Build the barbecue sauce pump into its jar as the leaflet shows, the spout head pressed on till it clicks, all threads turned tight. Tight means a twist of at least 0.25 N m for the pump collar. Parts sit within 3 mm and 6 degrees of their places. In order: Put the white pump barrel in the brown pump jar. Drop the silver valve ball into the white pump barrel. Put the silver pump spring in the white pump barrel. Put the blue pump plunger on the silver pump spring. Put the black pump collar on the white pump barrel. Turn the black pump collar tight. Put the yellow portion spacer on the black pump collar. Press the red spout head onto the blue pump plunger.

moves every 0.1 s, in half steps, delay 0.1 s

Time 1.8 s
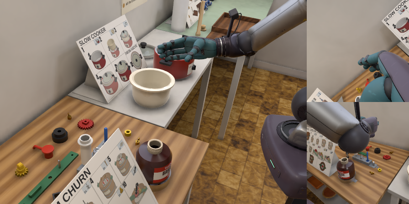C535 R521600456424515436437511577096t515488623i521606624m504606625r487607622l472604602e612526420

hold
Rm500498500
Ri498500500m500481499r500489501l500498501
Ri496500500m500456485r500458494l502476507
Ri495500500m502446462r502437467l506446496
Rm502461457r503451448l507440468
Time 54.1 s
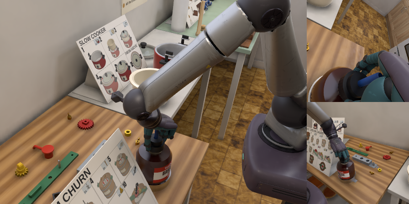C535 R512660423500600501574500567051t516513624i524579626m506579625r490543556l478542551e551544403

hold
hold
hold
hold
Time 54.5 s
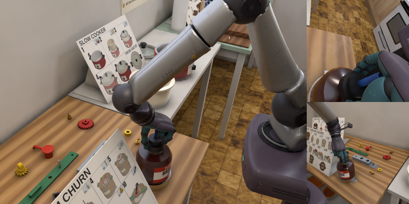C535 R512660423500600501584499554051t515513624i524579626m506579625r490543556l478542551e550544408

R502498501
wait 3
Rt500521497i499490499m500489498
Rt500508499i500496499m500496499
Rt500499500i500501500m500501500
Rt500497500i500503500m500503500
Rt500496500i499505500m500505500
Rt499491500i499510500m500509500r500500503l500500502
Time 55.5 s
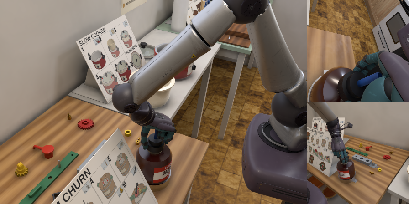C535 R512660422500600500585499553056t516510624i524582626m506581625r490543556l478542551e550544408

Rt499494500i500507500m500507500r500499504l500499503
R502500504r500498507l500499503
R503500502500496500500r500499504l501498506
R503500502500460500500t500501500r500500503e512490511
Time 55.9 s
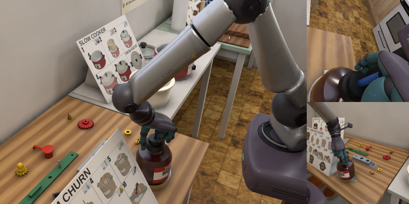C535 R512660423500600501584500554070t515504624i524589626m506589625r490541562l478541555e550544408

R502500504500416500500r500500502l501499503
R502500504499382502500i500499500l500500501
R502500501500366500500r500500502l500500501
R501498498500358500500r500499501
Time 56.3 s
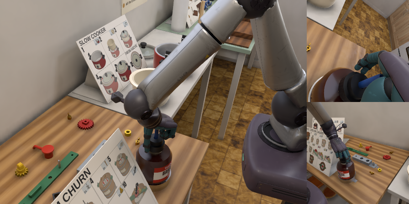C535 R512661423500600500553500585069t515505624i524589626m506589625r490541564l479539559e553542409

R500498500500356500500r500499501
R500498500500356500500
R501498498500358500500
R504498498500370500500
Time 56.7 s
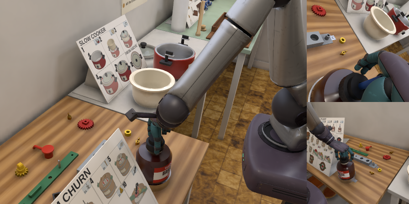C535 R511660424500600500476500597069t515505624i524589626m506589625r490540566l479539560e565535410

R505500496500386500500
R507500498500398500500
R507500498500410500500
R508500499500418500500e527492540
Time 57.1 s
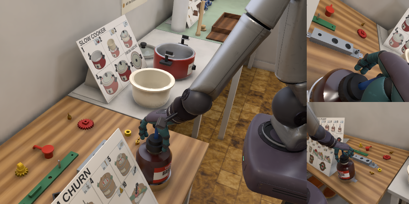C535 R511660423500600500422500563069t515505624i524589626m506589625r490540566l479539560e574531413

R507500500498426499500
R506500502498430499500
R504500501498432499500
R504500501500434500500
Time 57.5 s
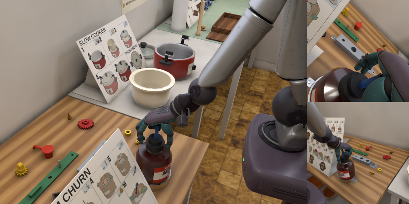C535 R511661423500600500403500526069t515505624i524589626m506589625r490540566l479539560e578530420

R503498500499436502500
R502498501499438502500
R502498501499434502500
R500498500499424502500
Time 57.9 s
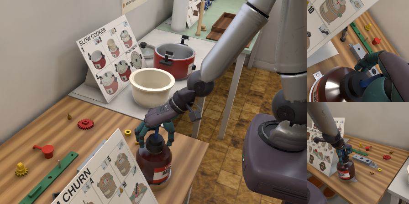C535 R512661423501600500401501490069t515505624i524589626m506589625r490540566l479539560e581532436

R499496502499412502500
R500494503498398503500e548620700
R499494504498384503500
R499494504498370503500
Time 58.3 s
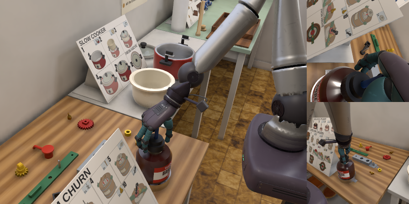C535 R512661422502600501418502443069t515505624i524588626m506589625r490540566l479539560e587544464

R500496503498362503500
R500498503497358500500
R503500500498356499500
R502500497498372499500
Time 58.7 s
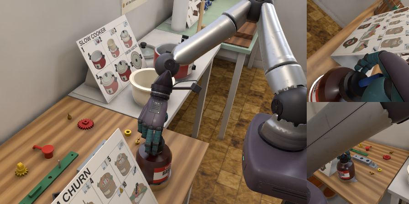C535 R511660423500600501480501402069t515505624i524588626m506589625r490540566l479539560e586569487

R502500497498414499500
hold
hold
hold
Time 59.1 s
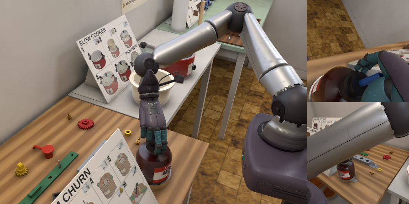C535 R512660423500600500527500404069t515505624i524588626m506589625r490540566l479539560e574581490

R501500498501498498500
hold
hold
Rt500503500i500497500m500496500
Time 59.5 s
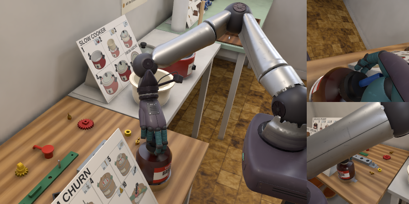C535 R512660423500600500528500404069t515505624i524588626m506589625r490540566l479539560e573581489

Rt500505500i500496500m500495500
Ri500496500m500495500
Rt500504500i500496500m500495500
Rt500504500i500496500m500495500
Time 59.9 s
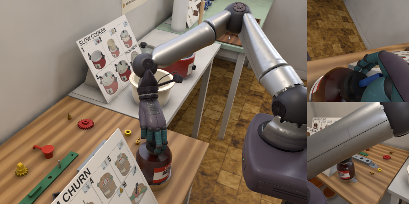C535 R512660423501600500528500404060t515509624i524584626m506584625r490540566l479539560e573581489

Rt500504500i500495500m500495500
Rt500504500i500495500m500499500
Rt500499500i499500500
Rt500508499i499497499m500496499l500500499
Rt501518498i499492499m500491498r500500497l500500497
R501500498500502500500t502525496i499488499m500487497l501500497
R501500498500536500500i499488499r500500497
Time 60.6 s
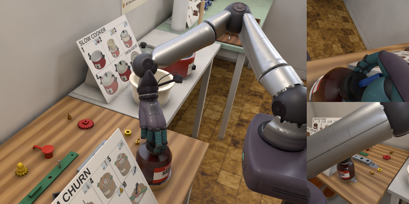C535 R512660423501600500528500404052t515513624i524580625m506580625r490540565l478539558e573581489

R501500498500580500500t502525495i499486498m500486497r500500497l501501498
R503500500500616500500i499487498l501501498e594432495
R503500500499634502500r500500497l500500498
R502500501499642502500r500500497l500500498
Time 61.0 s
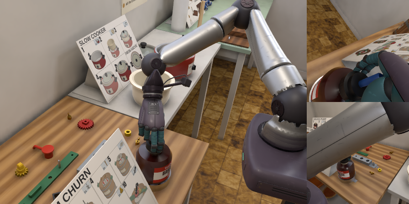C535 R511661423501600500495501400051t515514624i524579625m507579625r490540561l479540555e580575489

R503500500499642502500
R503500500500634500500r500501498l500501498
R503502500502622501500
R502500501502610501500
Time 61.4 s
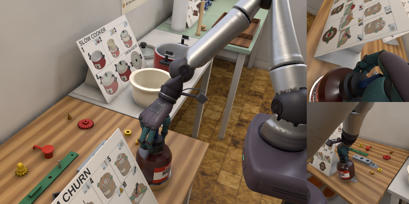C535 R511661423501600500426501433051t514513624i524579625m507579625r490540558l479540553e589552475

R502500501500598503500t504526495r499501499l500501499e458402306
R502498504500588503500
R502498504503580502500e468456352
R502498504503576502500m499487497r500501499
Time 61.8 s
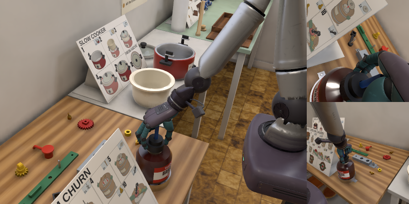C535 R511661423501600498401501484051t514513624i524579625m507579625r490542557l478542551e582534444

R502498504502576501500e478484396
R502498504502576501500
R502498504503574500500
R502498504503578500500
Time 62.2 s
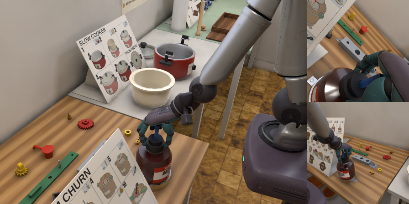C535 R511661423499600499404500526051t516513624i524579625m506578625r490542556l478542551e578531426

R502498504501590498500e466508465
R503500502501602498500
R503500502501618498500
R504500501501630498500t501527495i499490498m500490497r500501500
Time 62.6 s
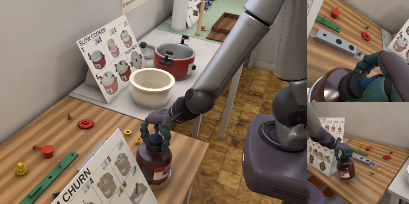C535 R511661423499600500427500568051t516512624i524578625m506577625r490542556l478542551e573531419

R504500501501638498500
R506500499500642497500
R506500499498642499500
R506500499498644499500
